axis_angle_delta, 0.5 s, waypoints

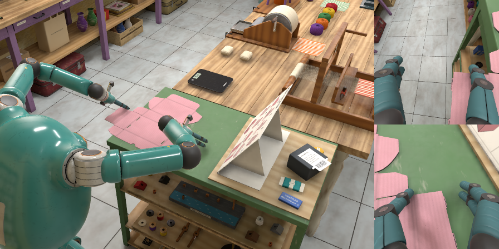R 642 -227 873, 67 -17 -72, -10 -99 13, 92, tips 0 -55 146, 12 53 147, -12 53 147. L 614 271 870, 65 22 -73, 18 -97 -14, 126, tips 0 75 146, 12 -74 147, -12 -74 147. Base. Camera -463 -991 2057, 62 46 -63, 61 -79 2

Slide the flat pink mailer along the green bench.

right position: -5.3 2.0 -0.5; rotation: -0.35 0.21 0.91 3.1; gripper: 9.3; thumb: 0.0 -0.2 0.0; index: 0.0 0.0 0.0; middle: 0.0 0.0 0.0
left position: -7.3 2.0 0.1; rotation: 0.11 0.13 0.99 2.8; thumb: 0.0 0.0 0.0
base: 0.0 0.0 0.0
